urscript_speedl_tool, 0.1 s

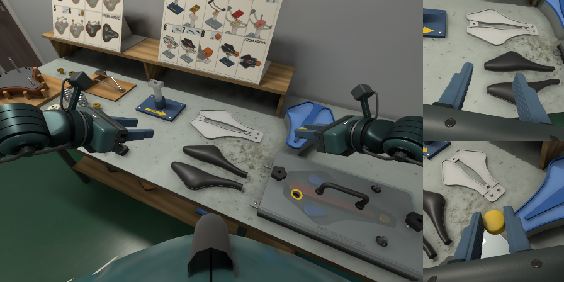R 238 359 372, -42 58 70, 86 1 51, 26. L -166 323 343, 54 57 62, 77 -3 -64, 50. Base. Head 0 47. Camera 1331, 0 73 68, 100 0 0

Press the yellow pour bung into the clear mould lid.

speedl(in_tool([0.000, 0.000, 0.000, 0.00, 0.00, 0.00]), a=5) # right
rq_move(255) # right
speedl(in_tool([0.000, 0.000, 0.000, 0.00, 0.00, 0.00]), a=5) # left
rq_move(138) # left
set_base([-0.135, 0.156, -0.25])
set_head([0.00, 0.00])
